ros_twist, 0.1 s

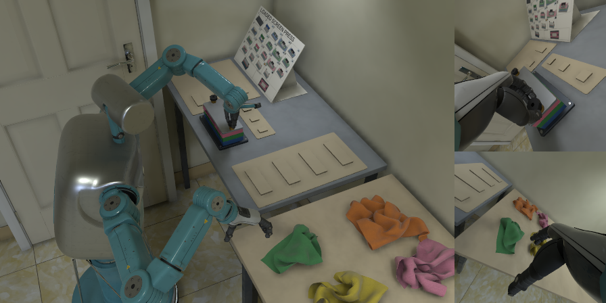R 474 -370 194, 0 0 -100, 100 0 0, 96, tips 15 -12 123, 21 106 124, 4 106 125. L 556 245 114, 0 0 -100, 9 -100 0, 25, tips 16 -27 124, 24 -68 125, 6 -67 125. Base. Camera 273 -1202 1318, 13 72 -68, 98 -20 -2

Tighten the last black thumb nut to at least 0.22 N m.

right_twist: {linear: {x: 0.000, y: 0.000, z: 0.000}, angular: {x: 0.00, y: 0.00, z: 0.00}}
right_gripper: {position: 0.096}
right_thumb: {thumb_x: 0.000, thumb_y: 0.000, thumb_z: 0.000}
right_index: {index_x: 0.000, index_y: 0.000, index_z: 0.000}
right_middle: {middle_x: 0.000, middle_y: 0.000, middle_z: 0.000}
left_twist: {linear: {x: -0.001, y: 0.005, z: 0.000}, angular: {x: 0.00, y: 0.00, z: -0.84}}
left_gripper: {position: 0.011}
left_thumb: {thumb_x: -0.012, thumb_y: 0.024, thumb_z: 0.005}
left_index: {index_x: 0.000, index_y: 0.000, index_z: 0.000}
left_middle: {middle_x: 0.000, middle_y: 0.000, middle_z: 0.000}
cmd_vel: {linear: {x: 0.000, y: 0.000}, angular: {z: 0.00}}
